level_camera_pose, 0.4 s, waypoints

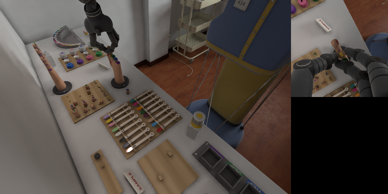R -200 381 654, 1 96 27, 100 -3 8, 1, tips 0 -14 175, 15 20 179, -15 -1 173. Base. Camera 1365, -4 75 66, 100 5 0
R450595414501596527600497508001t500500500i500500500m500500500 B500500500

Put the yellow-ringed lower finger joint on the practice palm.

R450586414500597526599497512018t500490502i500500499m500518505
